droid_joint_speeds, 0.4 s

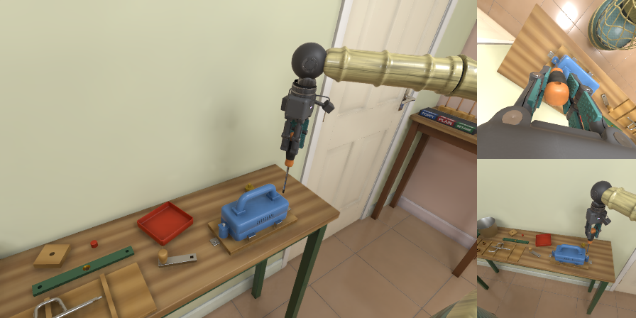R joints 134 64 56 112 -71 -89 -159, 646 -380 1129, 0 0 -100, -36 93 1, 32. Torso joints 645. Base. Camera 191 196 1514, 65 -54 -53, -60 -80 7

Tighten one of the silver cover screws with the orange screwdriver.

[-0.01, 0.01, -0.01, 0.00, -0.01, 0.02, -0.02, 0.79, 0.000, 0.000, 0.000, 0.000]
